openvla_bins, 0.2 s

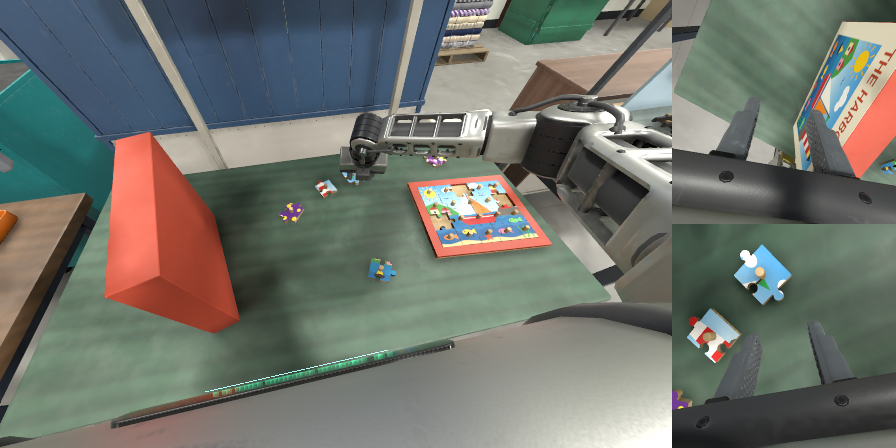R 69 -138 641, 3 17 98, 100 5 -4, 44. L -462 -70 283, -1 56 83, 83 -46 31, 44. Base. Head -11 56. Camera 543, 0 -56 -83

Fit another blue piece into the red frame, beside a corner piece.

88 127 134 127 118 114 103 128 128 128 128 128 128 102 128 128 128 128 128
